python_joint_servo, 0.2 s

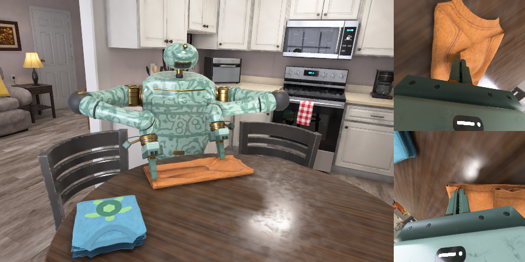R joints 105 39 -104 115 -140 77 -44, 538 -120 945, 48 14 -87, -83 -24 -50, 3. L joints 109 42 -105 144 101 -111 65, 386 173 952, 40 12 -91, 87 25 42, 3. Torso joints 284. Base. Camera 1459 -98 1419, -94 14 -30, 13 99 4
right.servo_j([1.833, 0.682, -1.807, 2.006, -2.443, 1.344, -0.764])
right.gripper.move(0.003)
left.servo_j([1.908, 0.741, -1.840, 2.514, 1.765, -1.931, 1.127])
left.gripper.move(0.003)
torso.move(0.284)
base.move(0.000, 0.000, 0.000)

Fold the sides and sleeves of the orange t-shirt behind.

right.servo_j([1.832, 0.683, -1.808, 2.008, -2.446, 1.344, -0.762])
right.gripper.move(0.000)
left.servo_j([1.907, 0.743, -1.835, 2.508, 1.773, -1.925, 1.115])
left.gripper.move(0.004)
base.move(0.000, 0.000, -0.001)
